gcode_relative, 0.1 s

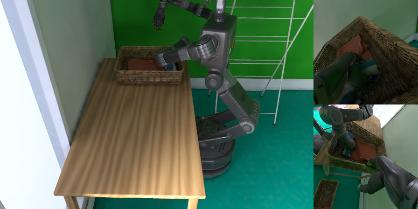R 515 -294 242, 0 -8 -100, -3 100 -8, 55, tips 15 12 125, 21 82 126, 4 82 126, -13 82 122, -27 84 109. L 389 -132 39, 12 -6 -99, -92 -38 -9, 26, tips 16 -28 124, 20 -69 126, 4 -70 125, -12 -66 122, -28 -67 109. Base. Camera -276 1598 1080, 32 -72 -62, -92 -40 0

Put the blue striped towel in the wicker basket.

T1 G91 G1 X0.0 Y0.0 Z0.0 A0.0 B0.0 C0.0 S55.4
T2 G91 G1 X0.8 Y0.3 Z2.1 A-0.2 B0.5 C0.0 S24.0
T2 M100 (thumb) -0.3 3.9 0.6
T2 M100 (index) 0.0 -1.0 0.4
T2 M100 (middle) -0.3 -0.5 0.9
T2 M100 (ring) 0.0 -1.4 -0.7
T2 M100 (little) -1.0 -1.8 0.0
